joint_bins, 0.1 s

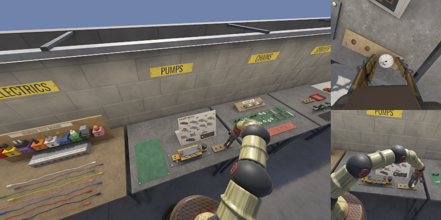R joints 32 59 24 52 0 45 -82, 668 -394 57, 0 0 -100, 77 -64 0, 63. Torso joints 415. Base. Camera 64 191 1059, 72 5 -69, 7 -100 0

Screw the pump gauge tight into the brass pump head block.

128 128 128 128 128 128 128 45 128 128 128 128
